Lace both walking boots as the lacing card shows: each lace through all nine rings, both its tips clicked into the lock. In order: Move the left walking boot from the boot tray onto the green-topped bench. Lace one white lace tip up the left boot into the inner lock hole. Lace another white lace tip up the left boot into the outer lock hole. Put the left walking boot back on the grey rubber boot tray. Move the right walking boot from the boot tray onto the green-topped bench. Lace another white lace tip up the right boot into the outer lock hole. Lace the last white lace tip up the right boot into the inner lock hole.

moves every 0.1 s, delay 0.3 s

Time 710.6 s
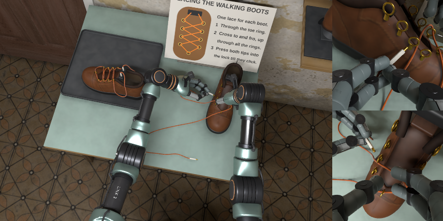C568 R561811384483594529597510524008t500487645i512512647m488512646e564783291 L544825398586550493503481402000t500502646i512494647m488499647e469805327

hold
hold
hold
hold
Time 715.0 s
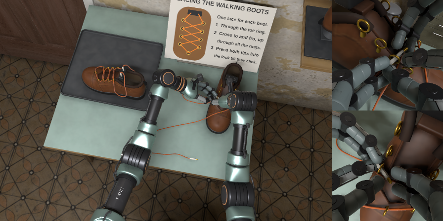C568 R558818386486590541598507518007t500488645i512512647m488512646e559796289 L550821392584553489501479402000t500502646i512494647m488498647e474805325

R499500499t500496502 Lt500495498m500504498
Lm500505498
hold
Rt500495502 Lt500494497
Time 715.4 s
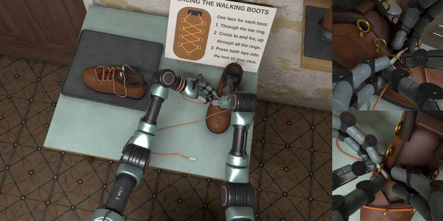C568 R558818386486590541598507518007t500488645i512512647m488512646e559796289 L550821392584553489501479402000t500502646i512494647m488498647e474805325

Lt500493496i500506497m500506497
L500498498t500492496i500507497m500507497
R500500499t500494502 Lt500493497i500506498m500506498
L500498498t500496498i500504498m500504498
hold
Lt500495498i500505498
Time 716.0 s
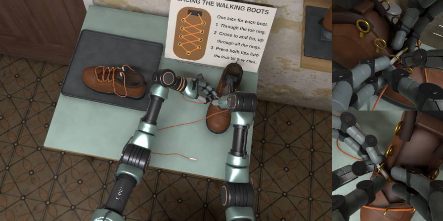C568 R558818386486590541598507518007t500488645i512512647m488512646e559796289 L550821392584553489501479402000t500502646i512494647m488498647e474805325

hold
hold
hold
Rt500501501i500495499m500497500 Lt500496498
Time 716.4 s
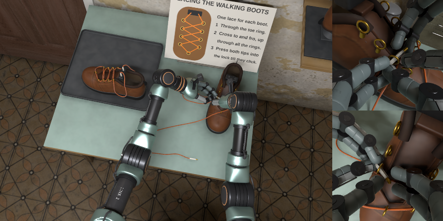C568 R558818386486590541598507518008t500487645i512512647m488512646e559796289 L550821392584553489501479402000t500502646i512494647m488498647e474805325

R498499499t500504500i500494499m500496500
Rt500505500i500494500m500496500
Rt500505500i500495500m500496500
R501499498t500499500i500501500m500496500
Ri500501499m500496500
Rm500496500
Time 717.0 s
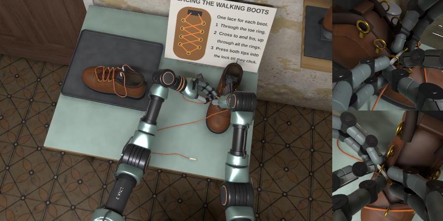C568 R558818387486590541598507518000t500491646i512508647m488508646e559796289 L550821392584553489501479402000t500502646i512494647m488498647e474805325

Rm500495500 Lt500495498
Rt500501500i500499500m500501500
Rt500504499i500497499m500499499 Lm500505498
Rt500507497i500494498m500497498
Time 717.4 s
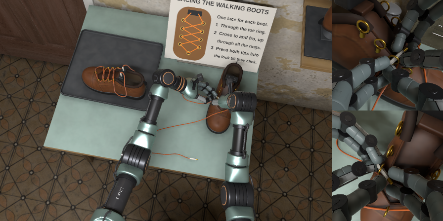C568 R558818386486590541598507518000t500490645i512509647m488504646e559796289 L550821392584553489501479402000t500502646i512494647m488498647e474805325

Rt500507497m500496498
Rt500507497i500494497m500496498
hold
hold
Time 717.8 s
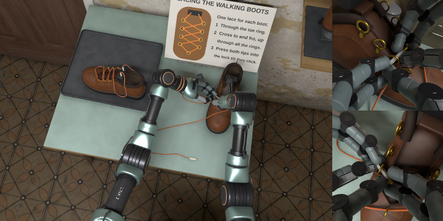C568 R558818386486590541598507518000t500492645i512508646m488502645e559796289 L550821392584553489500479402000t500502646i512495647m488498647e474805325

Ri500494498 Lt500494497i500505498
hold
hold
Lm500506498
